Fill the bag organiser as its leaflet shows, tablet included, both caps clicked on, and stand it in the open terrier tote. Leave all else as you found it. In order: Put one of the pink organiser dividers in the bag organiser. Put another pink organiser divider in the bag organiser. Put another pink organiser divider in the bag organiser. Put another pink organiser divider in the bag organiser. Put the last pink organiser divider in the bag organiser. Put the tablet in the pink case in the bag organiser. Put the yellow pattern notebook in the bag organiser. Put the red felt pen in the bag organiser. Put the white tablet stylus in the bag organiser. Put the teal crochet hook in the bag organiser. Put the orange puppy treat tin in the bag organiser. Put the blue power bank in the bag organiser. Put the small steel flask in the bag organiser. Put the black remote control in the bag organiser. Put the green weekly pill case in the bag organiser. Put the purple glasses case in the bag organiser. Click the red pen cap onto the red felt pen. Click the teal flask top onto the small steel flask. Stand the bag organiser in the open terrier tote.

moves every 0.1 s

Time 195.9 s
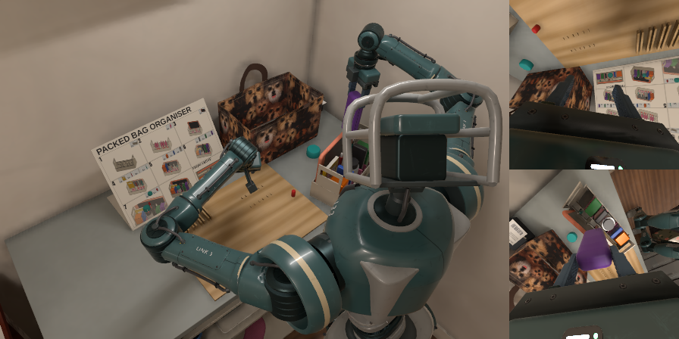C546 R586691511499600499540500408058e644664473 L489726464492586550401500485071e451689376

R552504525500465499500
R537507518500475500500
R524515513500483500500
R517525510500487500500
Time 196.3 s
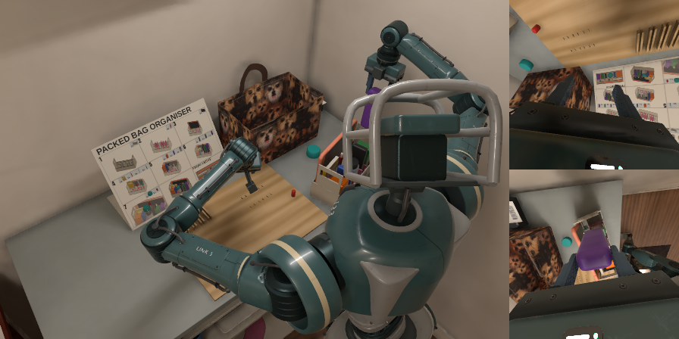C546 R603694519499600499572500431058e652667469 L489726464492586550401500485071e451689376

R513541507500491500500
R508556504500494500500
R504558501e511512493
R501546500e507507495
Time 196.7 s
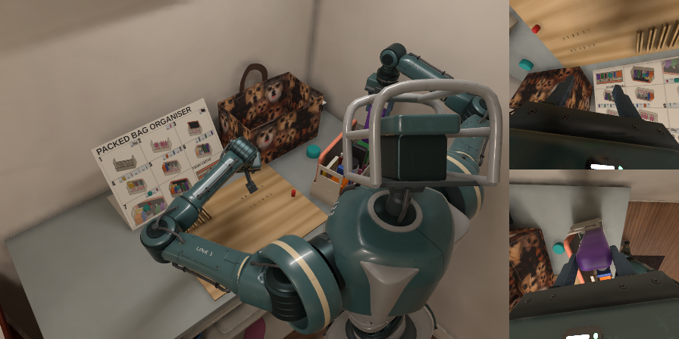C546 R607715521500600499578500438058e656672467 L489726464492586550401500485071e451689376

R500528499
R500512499
hold
hold
hold
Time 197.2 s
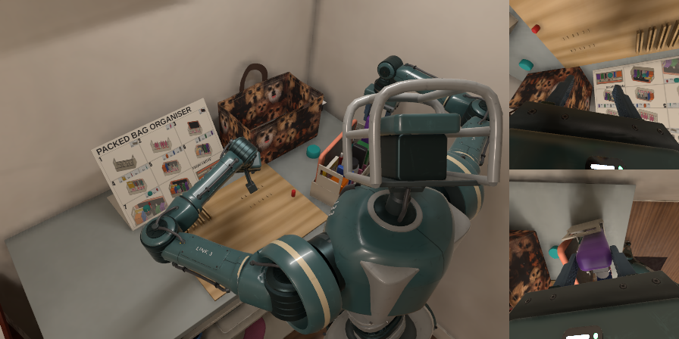C546 R607722521499600499578500438058e657674466 L489726464492586550401500485071e451689376

hold
R500503502500500501500
R501508503500499502500
R501512502500499502500
R501513500
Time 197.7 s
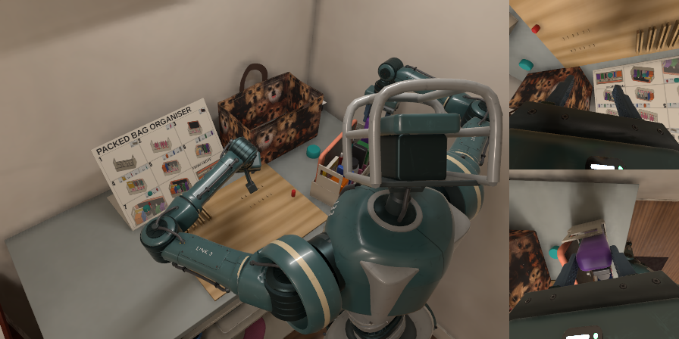C546 R608725522497600499579501438058e658674466 L489726464492586550401500485071e451689376

R500514499
R500515499
R499510500
hold
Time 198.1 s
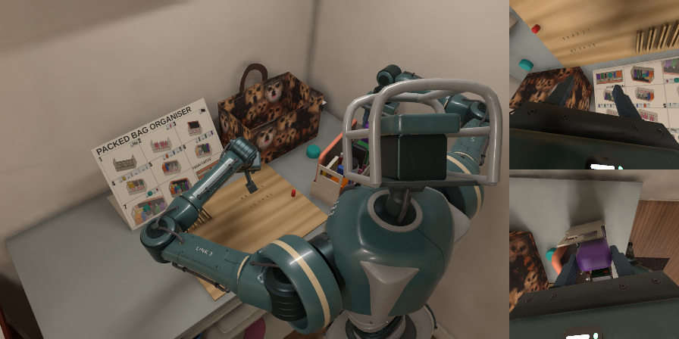C546 R608731521497600499579501438058e658676466 L489726464492586550401500485071e451689376

hold
R500499500
R500501500
R500507500
R500515500
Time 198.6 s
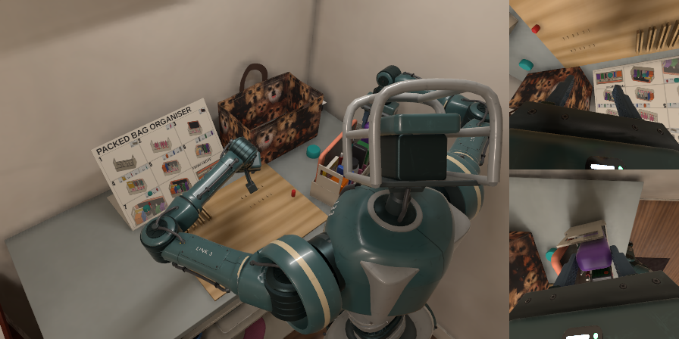C546 R608732521497600499579502438058e658676466 L489726464492586550401500485071e451689376

R500521500
R500523499
R500521499
R500517499500501501500
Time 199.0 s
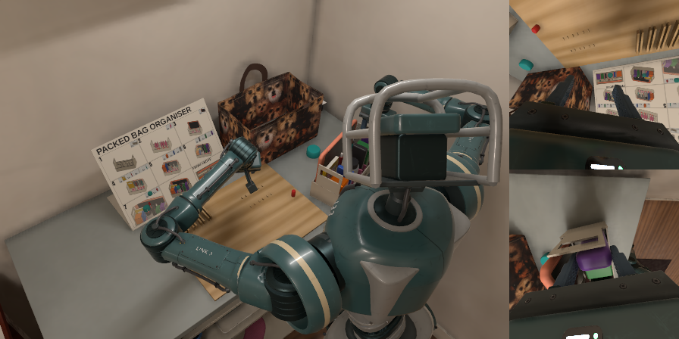C546 R608741521497600499579502438058e658678466 L489726464492586550401500485071e451689376

R500510500
R500503500500500500500
hold
hold
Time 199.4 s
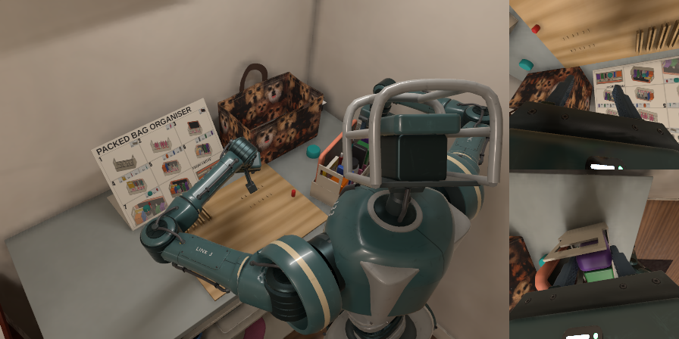C546 R608743521498600499578502438058e657678466 L489726464492586550401500485071e451689376

R500500500
hold
hold
hold
R500501500500500500510
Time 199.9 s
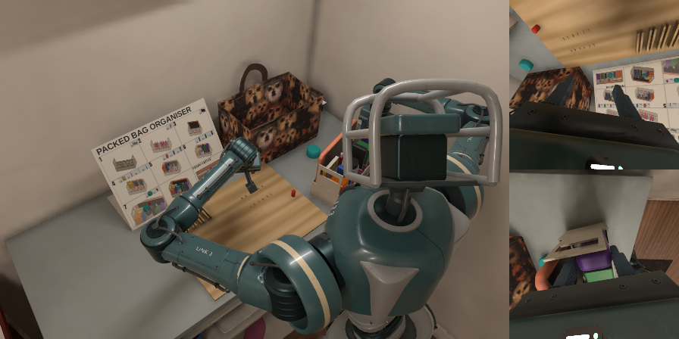C546 R608743521497600499578502438058e657678466 L489726464492586550401500485071e451689376

R500501500500500500506
R500502500
R500501500500500501500
R500500500
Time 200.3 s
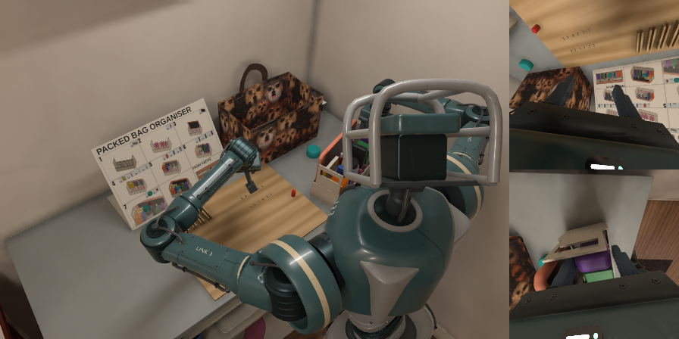C546 R607743521497600499578502438064e657679466 L489726464492586550401500485071e451689376

R500489500
R500475500500501500500
R497467498500504500500
R492468495500508501500
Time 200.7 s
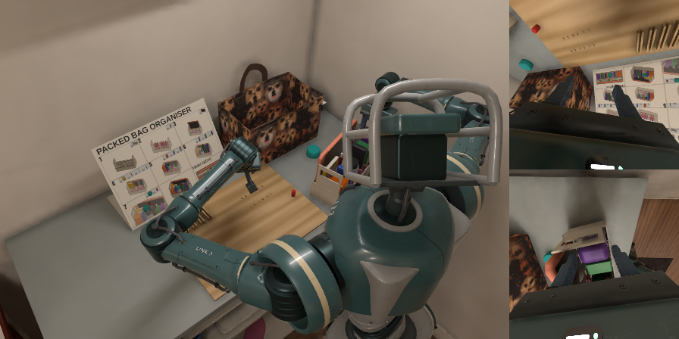C546 R607735521497600500577502436064e658677465 L489726464492586550401500485071e451689376

R487474493500512502500
R484481490500515502500
R474487485501523503500
R464491478501533504500
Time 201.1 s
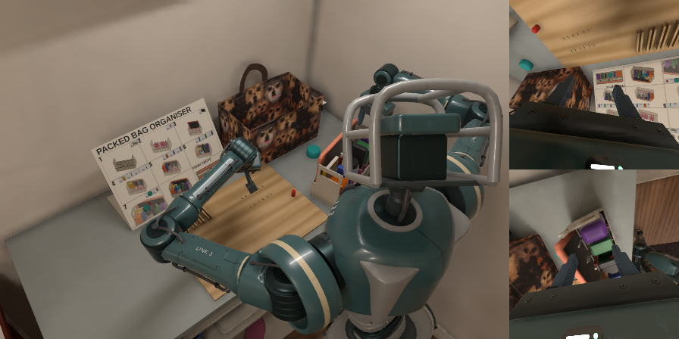C546 R600726517494600502560505420064e658676466 L489726464492586550401500485071e451689376

R457494474500540506500
R455497473500542506500e490498508
R454499473500543506500e486498509
R454498474501543506500e481498512
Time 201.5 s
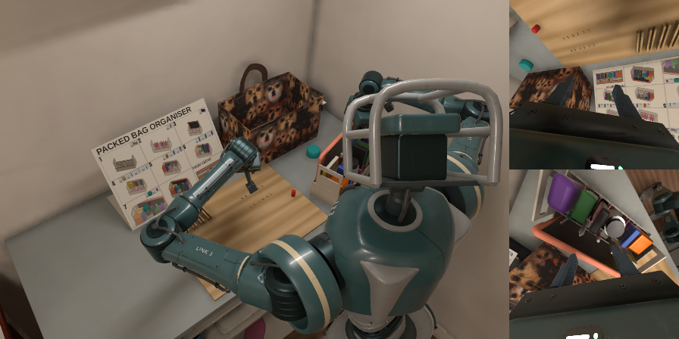C546 R581725506489599508505509401064e654675468 L489726464492586550401500485071e451689376

R455499473501543507500
R455499473500543507500
R455498473500543507500
R456498473500543506500
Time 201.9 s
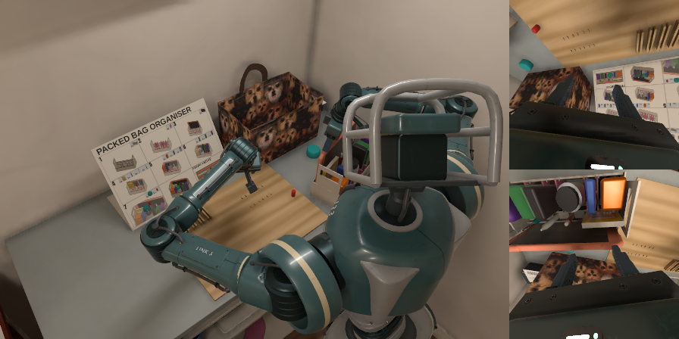C546 R562724495488598517446508416064e642676475 L489726464492586550401500485071e451689376

R457499473500543506500e455499515
R457500474500542506500e451497513
R463503478501536505500e455500509
R472508482500528504500
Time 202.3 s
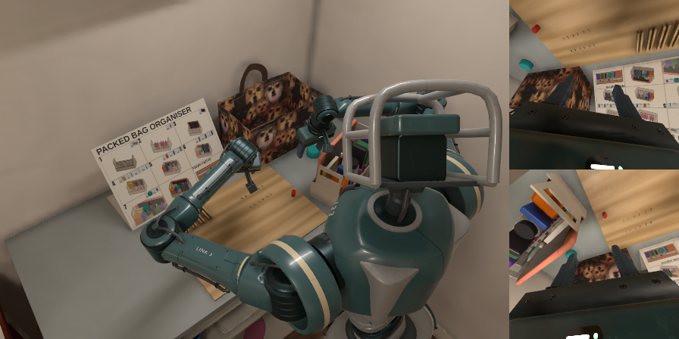C546 R545724485493597524409503460064e623675480 L489726464492586550401500485071e451689376

R483515489500518503500
R491521494500510502500
R495536496500506501500
R494550496500506501500
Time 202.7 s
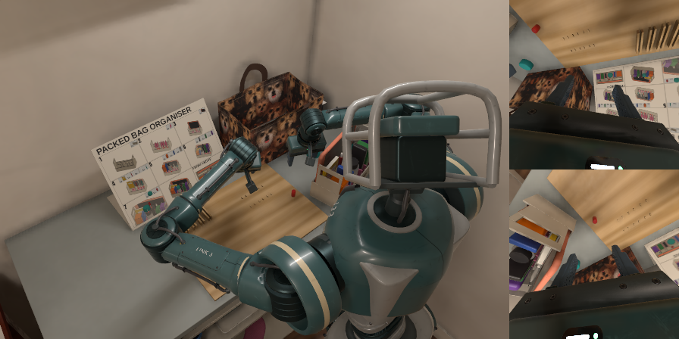C546 R540734481495597525402501478064e616680480 L489726464492586550401500485071e451689376

R494561496500506501500
R494562495500506501500e489529495
R495552496500505501500e491523495
R496538497500503501500e493516496
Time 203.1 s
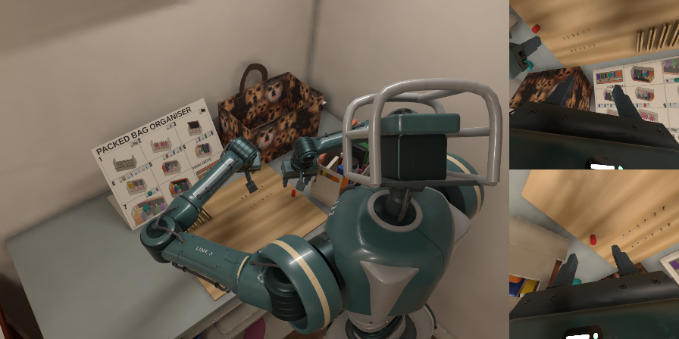C546 R537758480497597526401500487064e611692479 L489726464492586550401500485071e451689376

R498522499
R499508499
hold
hold
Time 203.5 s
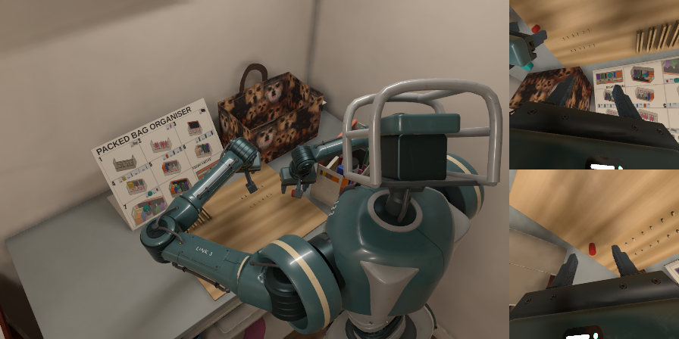C546 R537764479497597526401500488064e610694478 L489726464492586550401500485071e451689376

R502508505500501501467
R504516510
R503521510
R501520507
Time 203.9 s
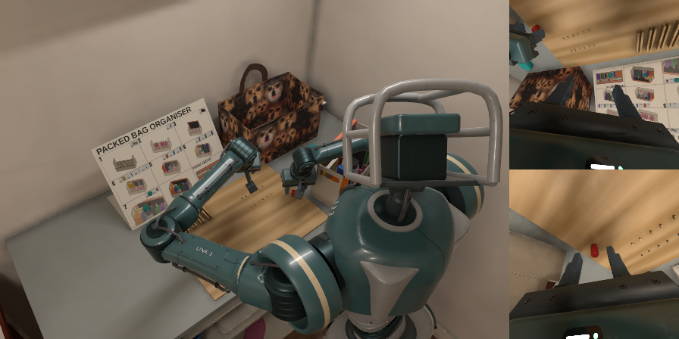C546 R538769482496597526401499489041e611697477 L489726464492586550401500485071e451689376

R499512503
R500504501
hold
R500500500
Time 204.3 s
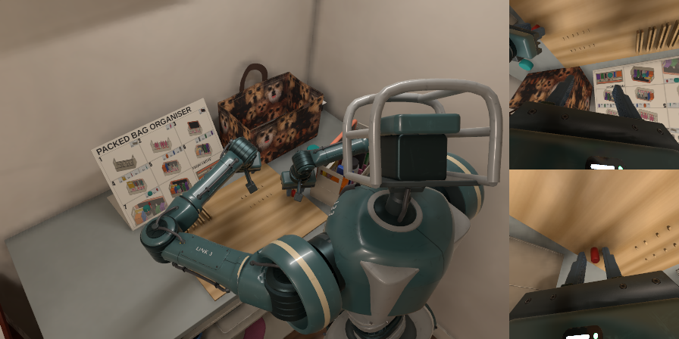C546 R538772483496597526401499489031e611698477 L489726464492586550401500485071e451689376

R500500500500500500470
hold
hold
hold
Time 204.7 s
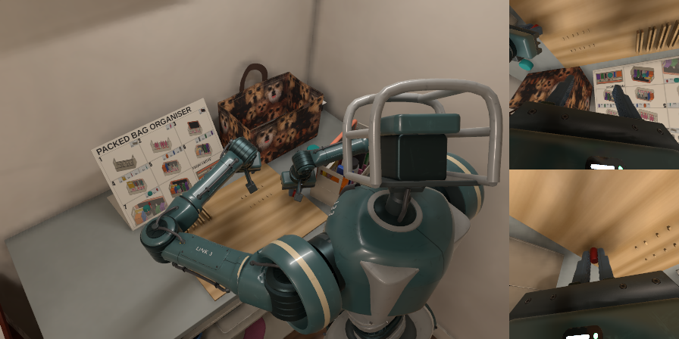C546 R538772483496597526401499489014e611698477 L489726464492586550401500485071e451689376

hold
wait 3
R500498500
R500486500
R500471500
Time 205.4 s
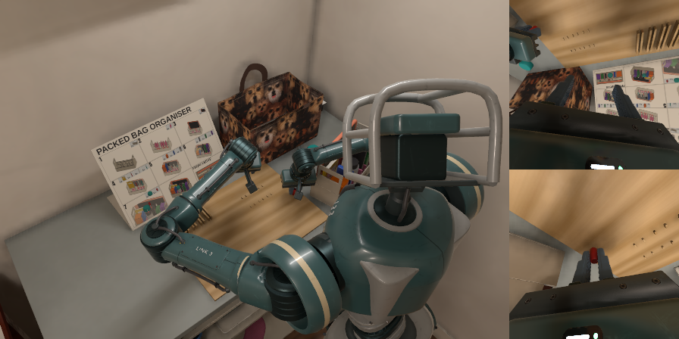C546 R538768483496596526401499489014e611697477 L489726464492586550401500485071e451689376

R500455500e505477506
R501444501500499500500e507470507
R504441503500497500500
R508448505500496500500
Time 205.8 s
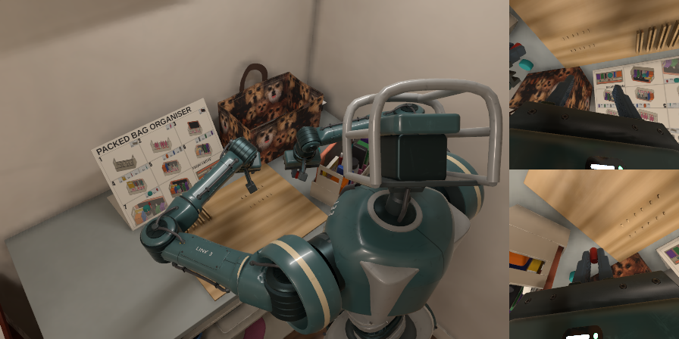C546 R539746484495596526401498486014e615687480 L489726464492586550401500485071e451689376

R509462505500496500500
R508473505500496500500
R510474506500495499500
R512470507500494500500
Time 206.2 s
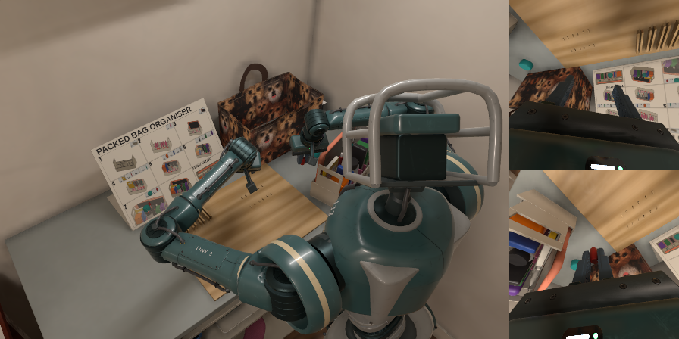C546 R543733486493596525402499479014e620681480 L489726464492586550401500485071e451689376

R512473507500494500500
R511479506500494500500
R512483506500494500500
R514486508501493500500
